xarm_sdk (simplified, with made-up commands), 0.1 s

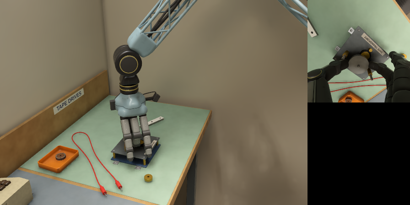R 728 -1 57, -1 0 -100, -59 81 1, 51, tips 0 -39 165, 30 95 176, 0 36 167, -30 95 177. Camera 361 792 610, 31 -85 -43, -94 -33 -2
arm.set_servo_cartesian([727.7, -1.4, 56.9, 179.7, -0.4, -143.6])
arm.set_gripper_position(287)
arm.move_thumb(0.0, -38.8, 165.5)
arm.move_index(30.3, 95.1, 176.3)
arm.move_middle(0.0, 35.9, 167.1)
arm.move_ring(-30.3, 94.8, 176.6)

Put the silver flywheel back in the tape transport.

arm.set_servo_cartesian([727.9, -1.4, 56.7, 179.8, -0.4, -143.7])
arm.set_gripper_position(280)
arm.move_thumb(0.0, -38.8, 167.0)
arm.move_index(30.3, 95.4, 176.4)
arm.move_middle(0.0, 35.9, 168.1)
arm.move_ring(-30.3, 95.4, 176.1)
